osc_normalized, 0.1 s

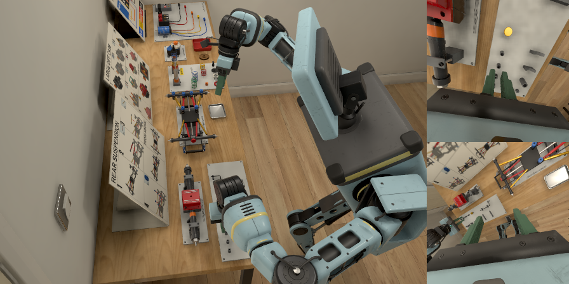R 451 -285 304, 21 21 -95, -28 -92 -27, 66. L 479 118 50, 0 0 -100, -100 -1 0, 14. Base. Camera 603 755 1147, -8 -68 -73, -99 12 0

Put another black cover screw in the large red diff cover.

[0.000, 0.000, 0.000, 0.000, 0.000, 0.000, -0.20, 0.000, 0.001, -0.026, 0.000, 0.000, 0.000, 0.75, 0.000, 0.000, 0.000]
